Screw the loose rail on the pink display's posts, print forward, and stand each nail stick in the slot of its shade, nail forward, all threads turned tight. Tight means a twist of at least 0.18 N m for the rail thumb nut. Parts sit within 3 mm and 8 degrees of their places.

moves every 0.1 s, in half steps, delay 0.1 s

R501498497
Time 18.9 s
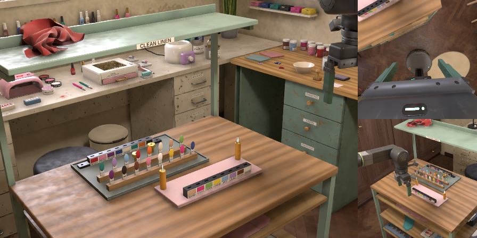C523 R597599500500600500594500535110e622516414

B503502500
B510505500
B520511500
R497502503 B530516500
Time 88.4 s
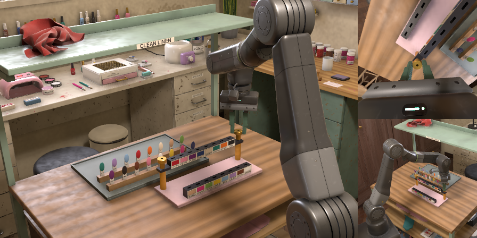C523 R542654573500600500405500531026e555551492

R501500497501610502500
R501500497501610502500
R501500497500612500500
R501500497500612500500
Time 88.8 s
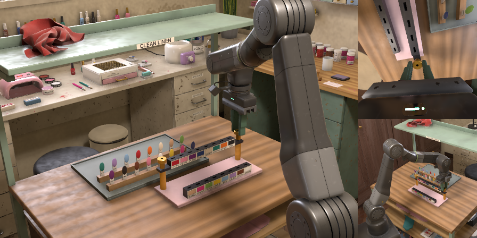C523 R542654573500600500459500591026e555551492

R501500497500610500500
R501500497500610500500
R501500497501610502500
R501500497501610502500
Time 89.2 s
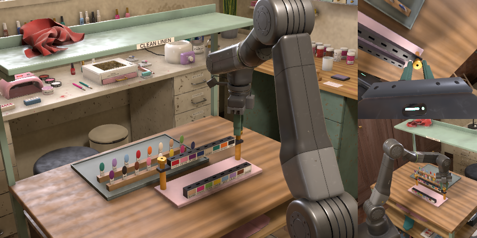C523 R542654573500600500550500587026e555551492

R501500497500610500500
R501500497498610501500
R501500497498610501500
R501500497500610500500
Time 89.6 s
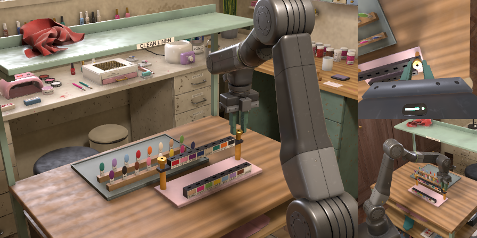C523 R542654573500600500595500532026e555551492

R501500497500612500500
R501500497501612502500
R501500497501610502500
R501500497501610502500
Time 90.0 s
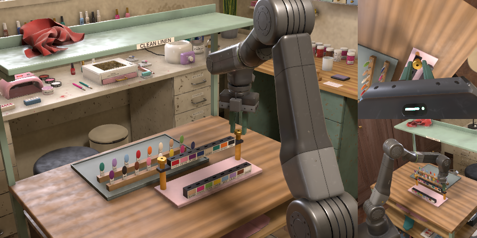C523 R543654573500600501587500451026e555551492

R501500497501610502500
R499500498501610502500
R499500498501610502500
R499500498501610502500
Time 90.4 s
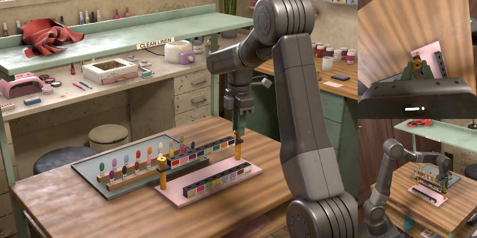C523 R543654573500600500512500401026e555551493

R499500498500610500500
R499500498500610500500
R499500498501612502500
R499500498501604502510
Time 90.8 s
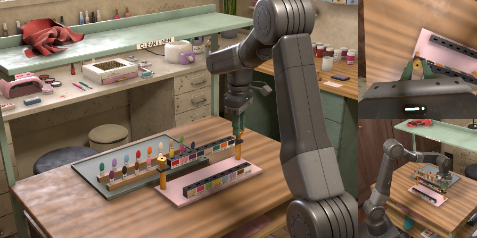C523 R543654573500600500443500418026e555551493

R499500498500564500508
R499500498500522500500
hold
hold
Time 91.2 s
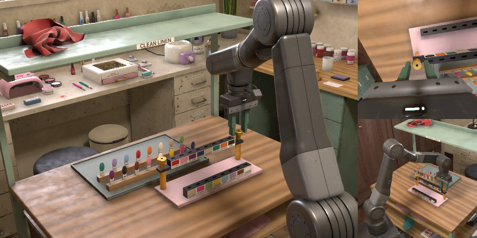C523 R542655573500600500416500446036e555551493

hold
hold
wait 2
R502498499500454500500
R502498499500408500500
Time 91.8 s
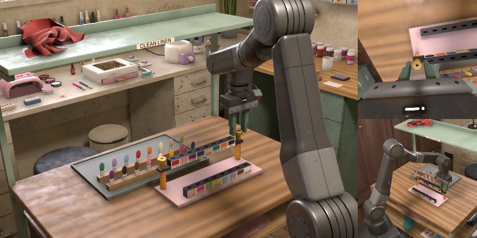C523 R542654573500600500424500435034e555551493

R501498497500392500500
R499498498500390500500
R499498498500388500500
R501498497500390500500
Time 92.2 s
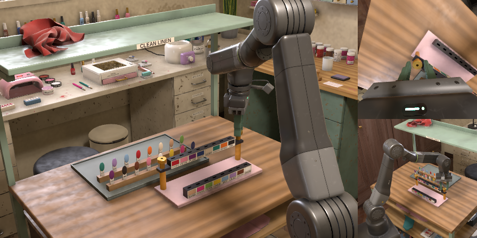C523 R542654573500600500486500401034e555551493

R501498497500390500500
R502498499502390499500
R500500500502390499500
R499500498500390500500
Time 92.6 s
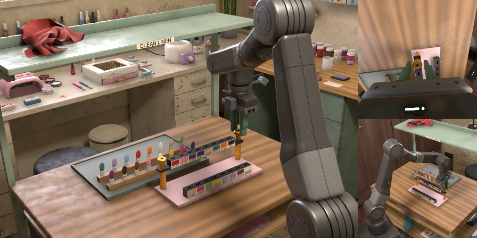C523 R543654573500600501572501430034e555551492

R501498497500390500500
R501498497500390500500
R501498497499388498500
R499500498499388498500
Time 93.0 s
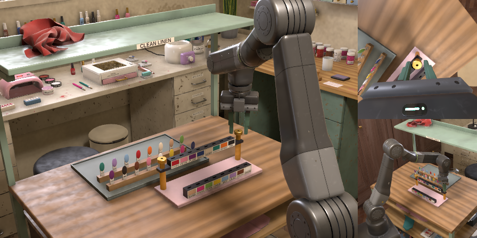C523 R543654573500600500600500496034e555551492

R499498498500390500500
R502498499500390500500
R502498499500390500500
R499500498500390500500
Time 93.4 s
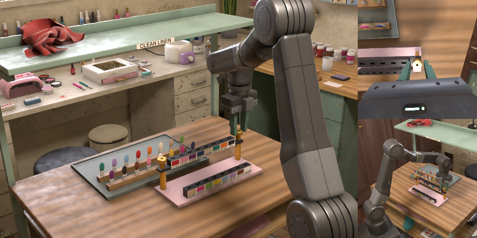C523 R543654573500600500562500578034e555551493

R499498498502390499500
R501498497502390499500
R501498497500390500500
R501500497500390500500
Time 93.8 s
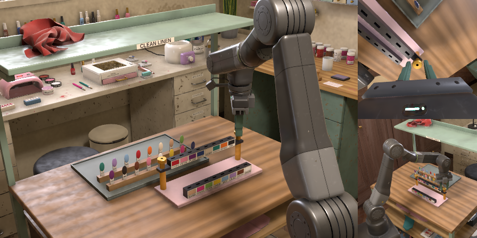C523 R543654573500600500494500600034e555551492

R500500500500390500500
R499498498500390500500
R501498497502390499500
R501498497502388499500
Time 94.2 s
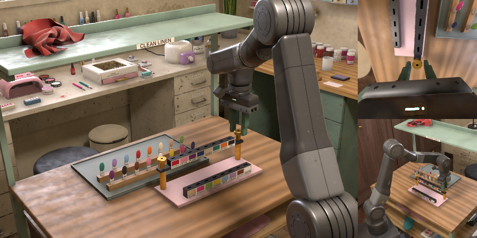C523 R543654573500600500422500563034e555551493

R499498498500388500500
R499500498500398500500
R502500499500436500500
R501498497
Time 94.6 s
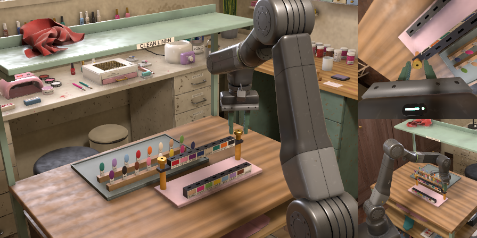C523 R542654573500600500400500491034e555551493

hold
R499498498500500500483
hold
hold
hold
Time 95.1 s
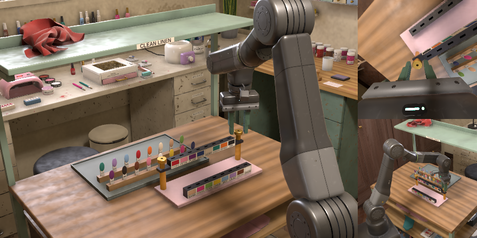C523 R542654573500600500401500486034e555551493

hold
hold
R501498497502508499500
R501498497502546499500
R501498497500588500500
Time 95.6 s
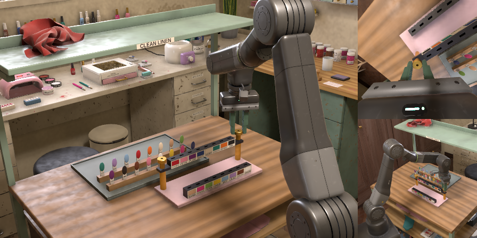C523 R542654573500600500400500493025e555551493

R501498497500608500500
R501498497500610500500
R501498497501610502500
R501498497501610502500
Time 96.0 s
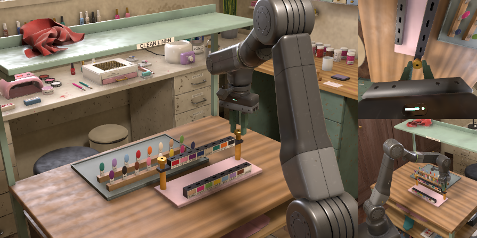C523 R543654573500600500425500567025e555551492

R501498497500610500500
R501498497500610500500
R502498499500612500500
R502498499500612500500
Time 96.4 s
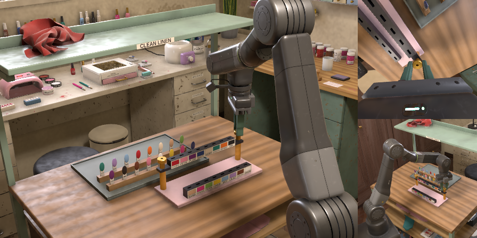C523 R543654573500600500499500600025e555551492

R502498499500610500500
R502498499501610502500
R502500499501610502500
R502500499500610500500
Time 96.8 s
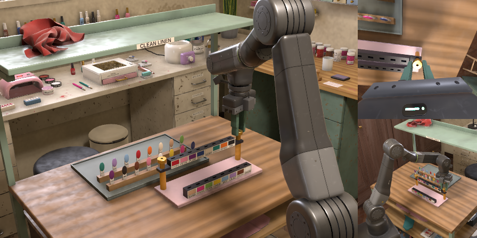C523 R543654573500600500574500568025e555551493

R502500499500610500500
R502500499500610500500
R502500499500612500500
R502500499501612502500
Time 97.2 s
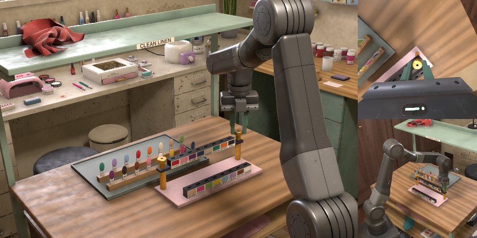C523 R542654573500600500600500491025e555551493

R502500499501610502500
R502500499500610500500
R502500499500610500500
R502500499500610500500
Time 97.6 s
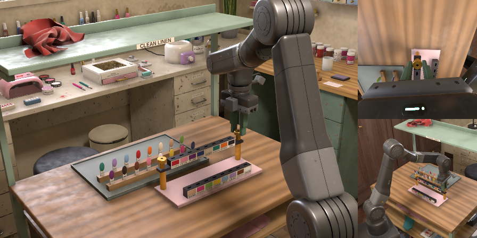C523 R542654573500600500551500414025e555551493

R502500499500610500500
R502500499500610500500
R502500499500612500500
R502500499500612500500
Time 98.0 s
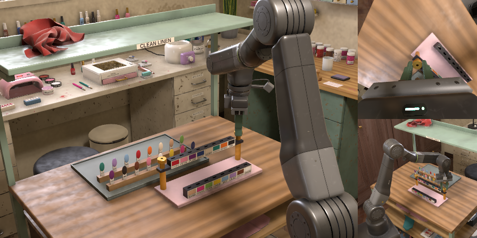C523 R542654573500600500481500402025e555551493

R502500499500610500500
R502500499500602500510
R502500499500564500509
hold
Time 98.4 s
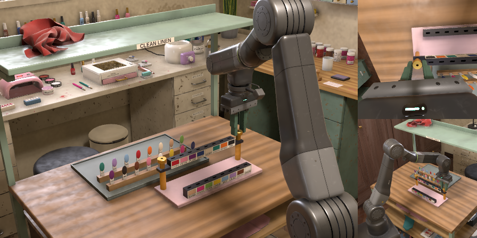C523 R542654573500600500418500443025e555551493

R502498499500504500500
hold
hold
hold
hold
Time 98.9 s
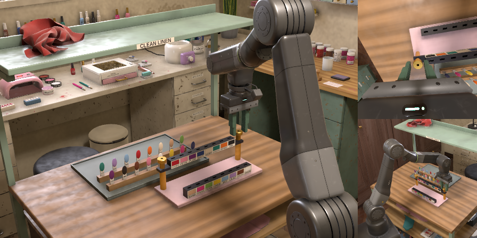C523 R543654573500600500416500446034e555551493

hold
R499500498500454500500
R499500496500406500500
R499498498500390500500
R501498497500390500500
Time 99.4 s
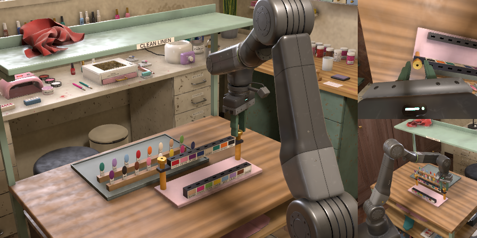C523 R542655573500600500447500415034e555551493

R501500497500390500500
R499500498500390500500
R499498498500390500500
R499498498500390500500
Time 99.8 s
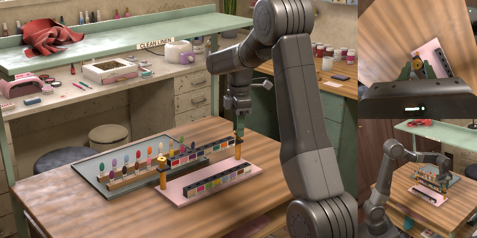C523 R542655573500600500527500404034e555551493

R501498497500390500500
R501500497500390500500
R501500497500390500500
R499498498500390500500
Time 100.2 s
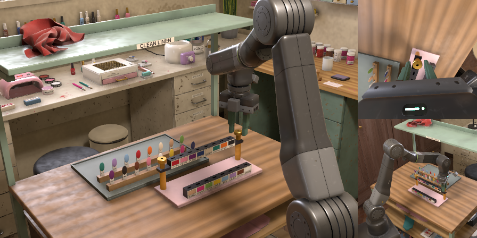C523 R542655573500600500594500465034e555551493

R499498498500388500500
R501498497500388500500
R501498497500390500500
R501498497502390499500
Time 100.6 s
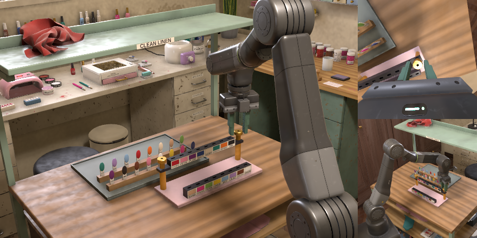C523 R542655573500600500593500537034e555551493

R499500498502390499500
R499500498500390500500
R500498500499390498500
R502498499500390500500
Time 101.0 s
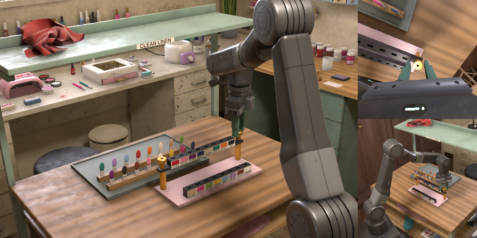C523 R542655573500600500535500594034e555551493

R501498497500390500500
R501498497502390499500
R499498498502390499500
R501498497500390500500
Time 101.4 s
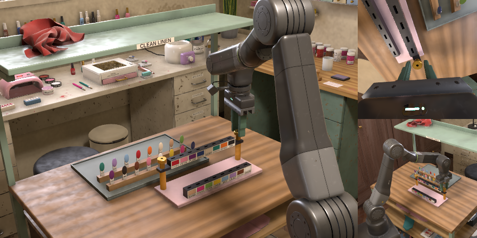C523 R542655573500600501445499584034e555551492

R501500497500390500500
R499500498500390500500
R499498498500388500500
R501498497500396500500
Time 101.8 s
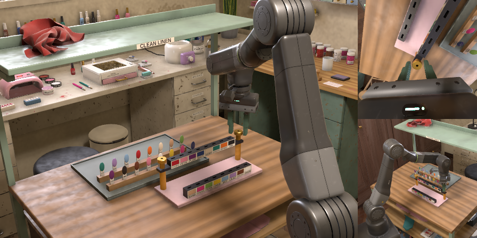C523 R542655573500600500403500526034e555551493

R502498499502436499500
R502498499502478499500
hold
R499500498500500500482
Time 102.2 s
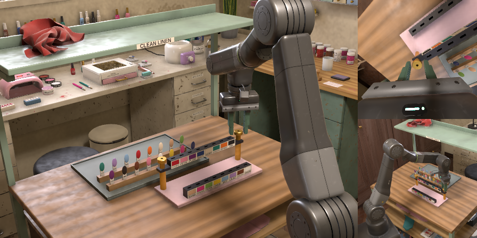C523 R542655573500600501401500487034e555551492

hold
hold
R501498497
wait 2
R499498498500508500500
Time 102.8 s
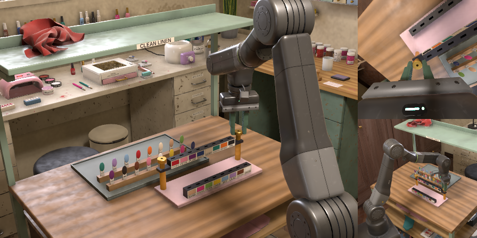C523 R542655573500600500401500487025e555551493

R499498498500546500500
R499498498500588500500
R499498498500608500500
R499498498500610500500
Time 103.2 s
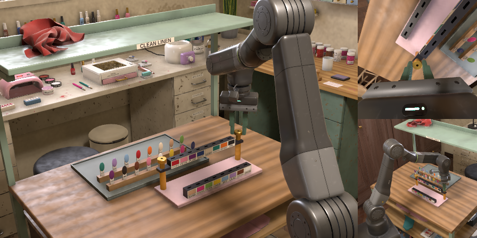C523 R542655573500600500405500531025e555551493

R499498498501610502500
R499498498501610502500
R499498498501610502500
R499498498501610502500
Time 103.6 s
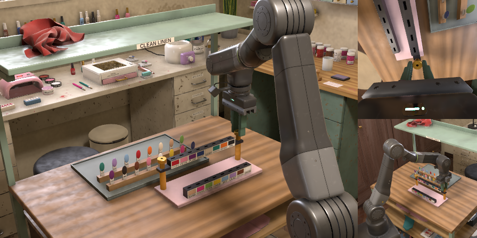C523 R542655573500600500459500591025e555551493

R499498498501612502500
R499498498501612502500
R499498498500610500500
R499498498500610500500
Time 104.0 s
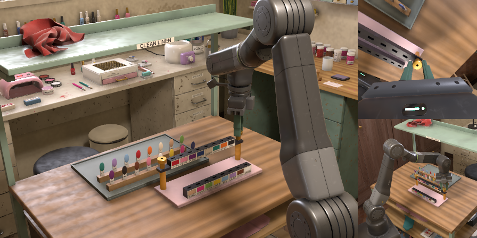C523 R542655573500600500540500592025e555551493

R499498498501610502500
R499498498501610502500
R499498498500610500500
R499498498500610500500
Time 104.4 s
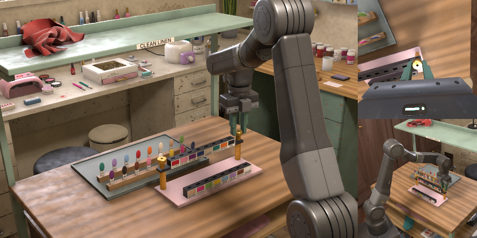C523 R542655573500600500598500522025e555551493

R499498498500612500500
R499498498501612502500
R499498498501610502500
R499498498500610500500
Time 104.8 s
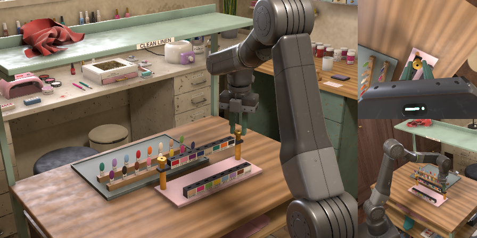C523 R542655573500600500587500451025e555551493

R499498498501610502500
R499498498501610502500
R499498498500610500500
R499498498500610500500
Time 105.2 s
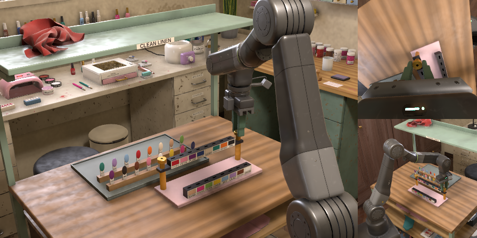C523 R542655573500600500522500403025e555551493

R499500498500612500500
R499500498500612500500
R499500498500610500500
R499500498500602500510
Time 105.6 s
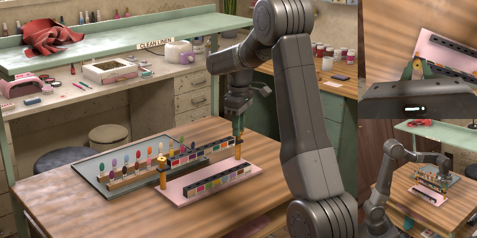C523 R542655573500600500442500418025e555551493

R499498498500564500509
hold
R499498498502504499500
hold
